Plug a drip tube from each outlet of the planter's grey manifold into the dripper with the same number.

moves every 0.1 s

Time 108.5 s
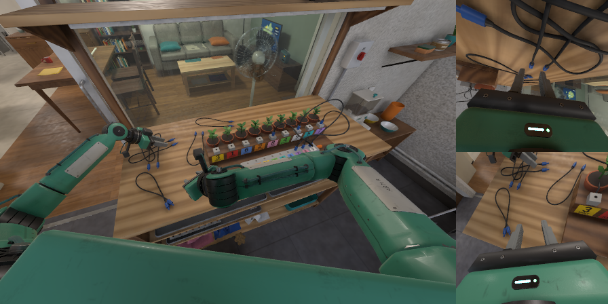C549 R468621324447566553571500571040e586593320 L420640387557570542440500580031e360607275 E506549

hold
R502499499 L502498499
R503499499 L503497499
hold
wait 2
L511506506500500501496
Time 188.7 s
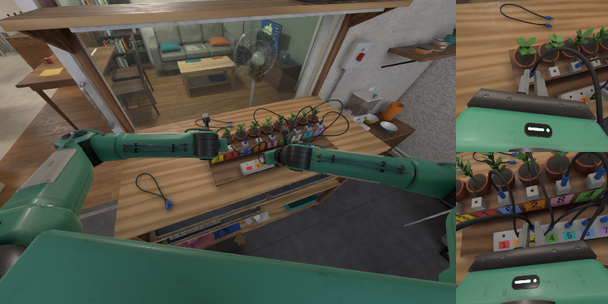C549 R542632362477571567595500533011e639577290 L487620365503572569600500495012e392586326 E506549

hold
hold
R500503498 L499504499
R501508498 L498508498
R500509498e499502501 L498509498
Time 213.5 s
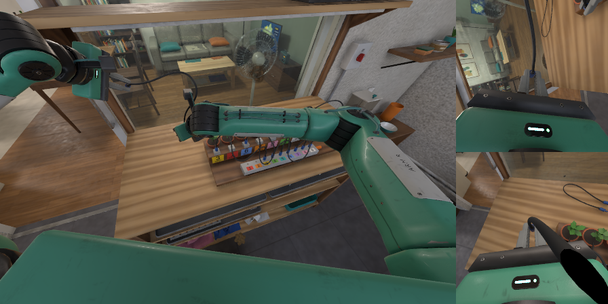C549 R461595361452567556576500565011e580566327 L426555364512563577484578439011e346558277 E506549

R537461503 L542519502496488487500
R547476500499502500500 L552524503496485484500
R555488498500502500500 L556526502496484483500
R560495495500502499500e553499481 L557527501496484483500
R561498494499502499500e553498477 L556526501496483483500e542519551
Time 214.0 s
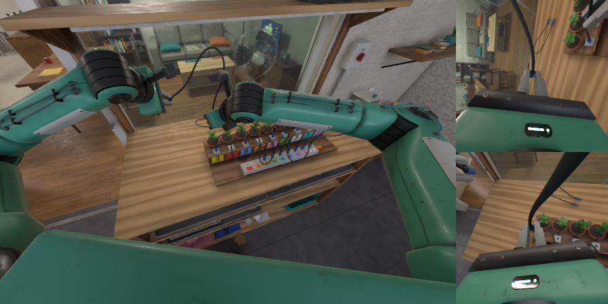C549 R489586360454568557578500562011e603560320 L454569366510565575526571435011e362565304 E506549

R561499494499502499500e553499472 L555526501496483482500e549519547
R561500494499502499500e552501468 L555526502496483482500e551522542
R561500494499503499500e549501465 L555526502496483483500
R562500494e550501459 L556526502497483483500
R562499494499502500500e547500455 L556527502497483483500
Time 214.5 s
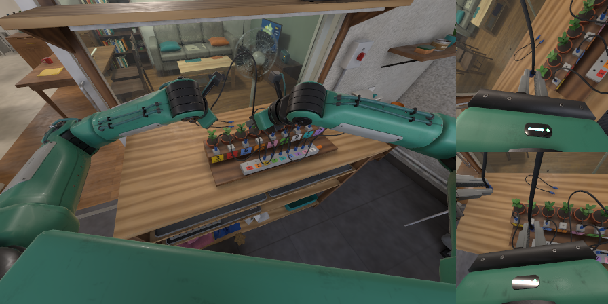C549 R523586358457570558581501559011e632559301 L485584368508567573567551446011e391577327 E506549

R561499494499502500500 L555526502497483483500
R560499494500502499500 L555526502497482483500
R560500494500502499500 L555526502497482483500
R560499495499503499500 L555525503497483483500
R560499495499503499500 L555526503498483483500
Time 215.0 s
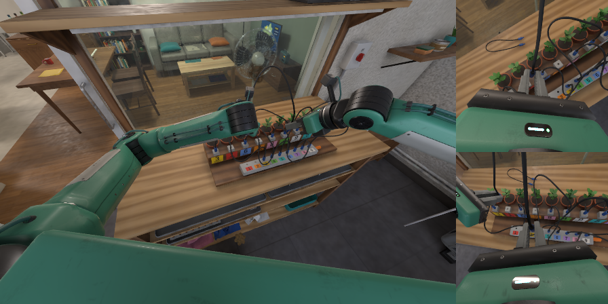C549 R556587355461571559583501555011e652561273 L516600370505570571593522471011e423595334 E506549

R559499495499502499500 L553526504498483484500e554523496
R559500496499502499500e517496452 L548527508498484485500e548519494
R557503498500502499500e512496457 L540526514498487487500e538516492
R554507503500502499500e508500465 L524527521499492492500e523512492
R550513507499502499500e505502475 L511525526500496496500e509507495
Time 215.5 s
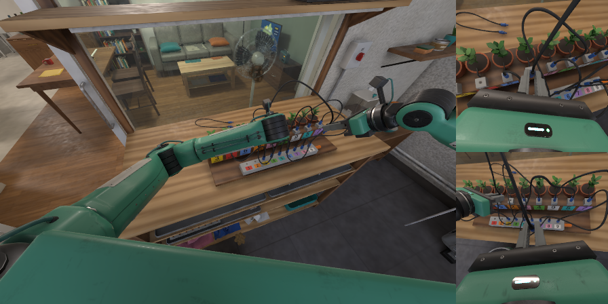C549 R589589356463572559585500552011e661559248 L537615378503571570600501495011e447604331 E506549

R539514509499502499500 L502520521
R527512508500502499500 L498513513
R514506504 L497505506
hold
hold
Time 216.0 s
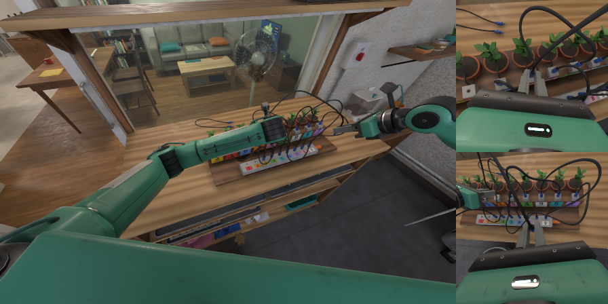C549 R600594358465573559586500551011e662560243 L538620383503571570600500495011e447606330 E506549

hold
L498499500
hold
R498498499 L498499500
R496498499 L496499500
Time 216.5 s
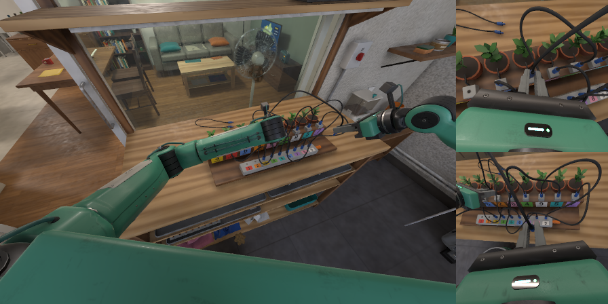C549 R599594358465573559586500551011e662560243 L537620383503571570600500495011e447606330 E506549

hold
hold
hold
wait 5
L498503499
L498508499
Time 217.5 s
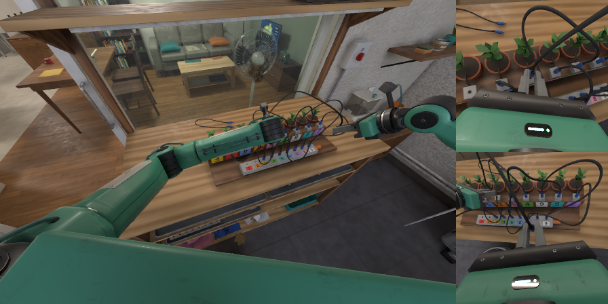C549 R599594359465573559586500551011e662560243 L537621383503571570600500495011e446606329 E506549

L498509499
L499507498
L499506499
L498506499
L498506499
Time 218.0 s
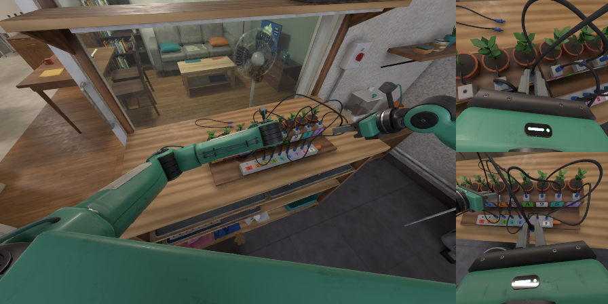C549 R599594359465572559586500551011e662560244 L537624384504570571600500495011e446608329 E506549

hold
L498505500498500500500
hold
hold
L498512499
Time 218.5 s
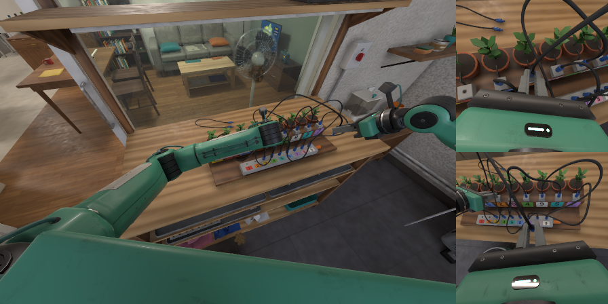C549 R599594359465573559586500551011e662560244 L537624384504570571600500495011e446608329 E506549

L499518499
L499521499
R499500501 L499526500e499506497
L498526500
L498520500
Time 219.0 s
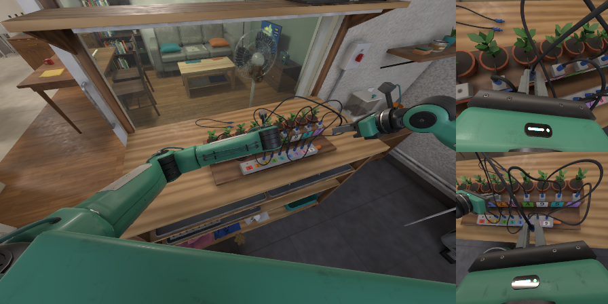C549 R599594360465572560586500551011e662560245 L537627384504568574600499495011e446609329 E506549

L498513500
L498506500
L498501500
L498496500
hold
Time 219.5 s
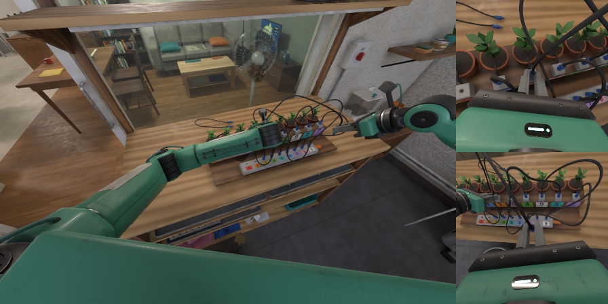C549 R599593359465573559586500551011e661560244 L537626383504572570600500495011e445608328 E506549

hold
hold
L499497500501500500514
L499499500
hold
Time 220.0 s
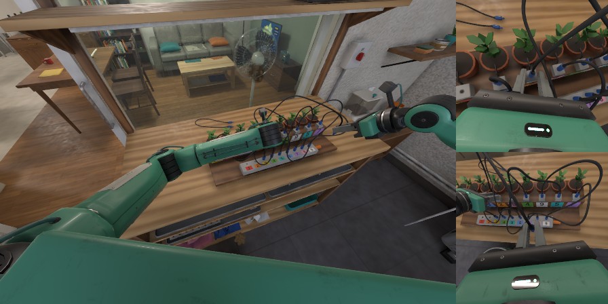C549 R599593359465573559586500551011e662560243 L537626383503571570600500495025e446608328 E506549

L498498497
L498490490
R497500498 L498480481
R488504496500501500500 L496469470e502493504
R478510493500502500500 L492461462e502491505
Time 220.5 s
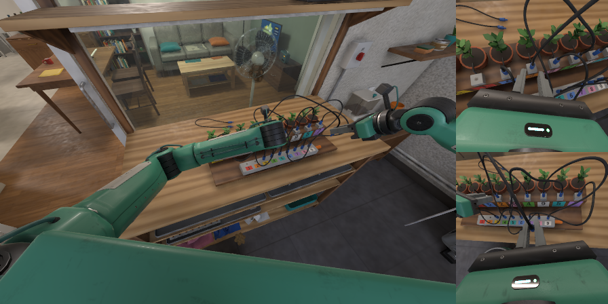C549 R596595358466573560587500550011e661560244 L536616373504571570600500495025e445607329 E506549

R465517490500503500500 L487458459e501491505
R457522488500504500500 L483458459e502491504
R458522487500504500500 L482462464e495474513
R461520488500503500500 L482466468e484440527
R461520489500503500500 L480469473499499499500e479428527
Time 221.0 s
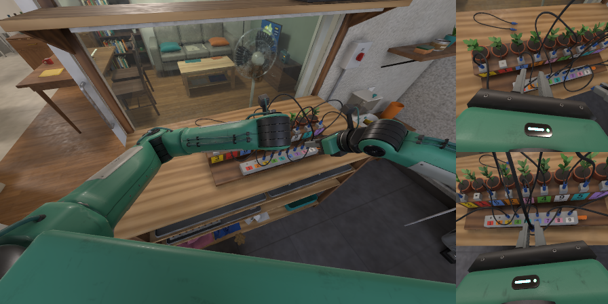C549 R575607352470573562590500544011e660564253 L528595354504571571600499495025e442592336 E506549

R456523488500504500500 L478470480498497496500e478442517
R452525486500504500500 L478474494496494490500e474460508
R451525485500504500500 L478482517493489483500e462471503
R452525487500505500500 L479490537491486478500e455484498
R452525490500505500500 L480494549490484475500e459505493
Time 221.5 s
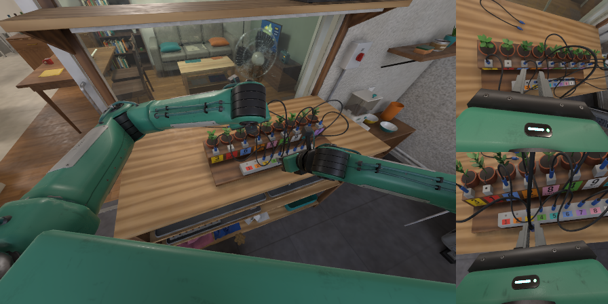C549 R549621345475572564593500536011e650576273 L517586362513576564595471514025e424572340 E506549

R456524497500504500500 L481498552489483474503e466520490
R464520510 L482503552488482474500e475523490
R472516522500501500500 L483509551487482475500
R481510529 L484517549486482476500
R488506528 L484522548485481477500
